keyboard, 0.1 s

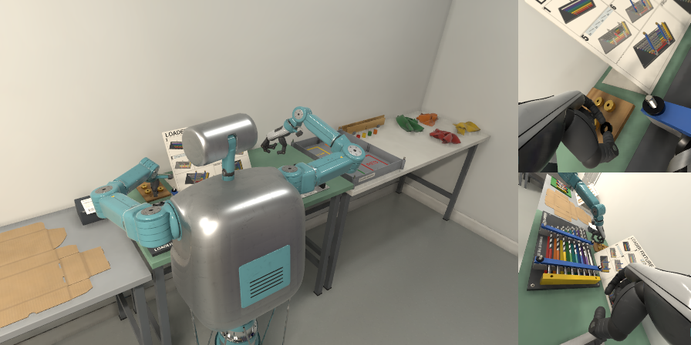R 102 743 1448, -1 100 0, -98 -1 18, 16, tips 17 25 106, 17 68 108, 6 43 74. L -423 941 1387, 0 100 0, 27 0 -96, 9, tips 17 -30 106, 18 -63 108, 6 -44 64. Base. Camera 970, 3 50 86, 100 -5 0

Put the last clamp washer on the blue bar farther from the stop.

L> d14 r14 s13 e4 x4
